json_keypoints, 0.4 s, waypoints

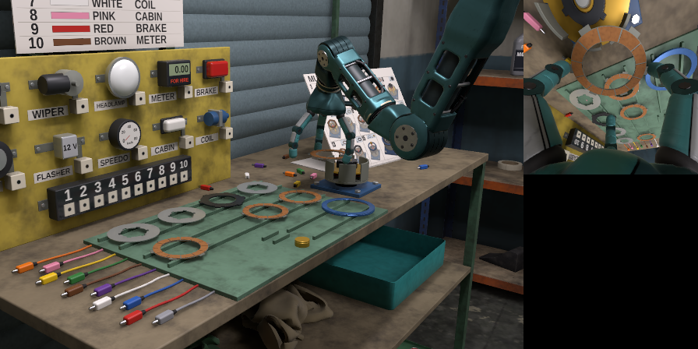R 476 -98 109, 4 10 -99, -57 82 6, 125, tips 0 -72 151, 58 33 153, -64 37 153. Base. Camera -205 1055 414, 57 -78 -26, -80 -60 1
{"arm": {"points": [471.2, -110.4, 228.7, 517.9, -157.6, 105.3, 434.8, -39.2, 113.5], "thumb": [0.0, -72.1, 151.1], "index": [57.6, 33.3, 152.6], "middle": [-63.8, 36.8, 152.6]}, "base": [0.0, 0.0, 0.000]}

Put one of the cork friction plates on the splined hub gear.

{"arm": {"points": [470.4, -179.1, 226.8, 508.8, -225.0, 103.9, 443.3, -111.8, 110.9], "thumb": [0.0, -62.7, 152.2], "index": [46.8, 27.3, 153.6], "middle": [-63.8, 37.2, 152.0]}, "base": [0.6, 0.0, 0.000]}
